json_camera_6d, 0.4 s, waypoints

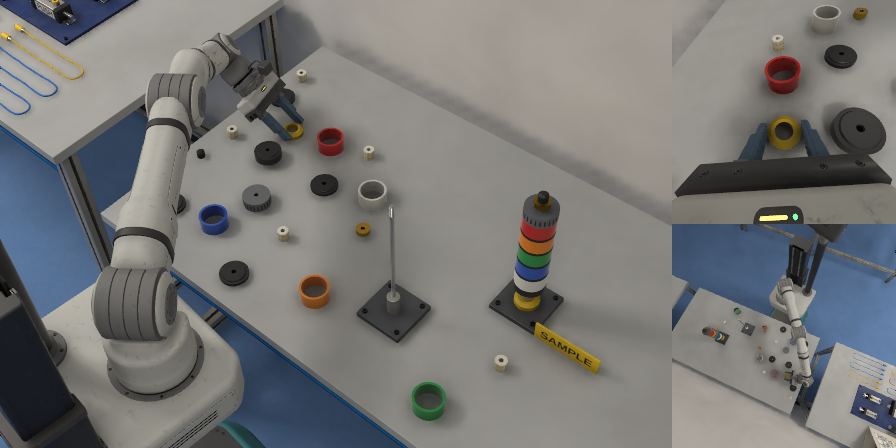R -99 -215 2074, 67 68 29, -45 69 -56, 47. Base. Camera 2194, -6 -65 -75
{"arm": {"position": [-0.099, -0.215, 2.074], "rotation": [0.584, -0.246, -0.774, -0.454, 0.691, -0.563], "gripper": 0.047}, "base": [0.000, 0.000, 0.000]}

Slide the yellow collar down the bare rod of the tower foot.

{"arm": {"position": [-0.099, -0.224, 2.062], "rotation": [0.584, -0.246, -0.774, -0.454, 0.692, -0.562], "gripper": 0.035}, "base": [0.000, 0.000, 0.000]}
